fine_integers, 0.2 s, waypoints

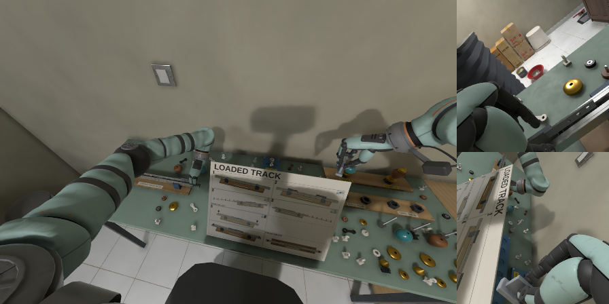R 437 -233 318, 0 0 -100, 50 87 0, 0, tips 12 32 104, 14 45 106, 5 38 53. L 455 248 73, -9 16 -98, 99 6 -9, 13, tips 13 -21 104, 13 -57 105, 6 -37 61. Base. Head 11 41. Camera 115 16 644, 68 15 -71, 20 -98 -2
43656,-23251,31813,-8119,-30327,-36,0,1211,3239,10376,1363,4498,10591,532,3764,5285,45486,24759,7295,-20396,-21438,-787,1346,1276,-2105,10439,1270,-5735,10513,557,-3686,6052,0,0,0,1995,7198

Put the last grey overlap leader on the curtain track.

43651,-23176,31840,-7999,-30324,-16,0,1321,4127,10054,1571,3516,10205,533,3769,5280,45262,24727,8605,-20335,-21546,-607,1282,1201,-2158,10437,1256,-5698,10509,556,-3667,6211,1,-16,-2,1980,7203
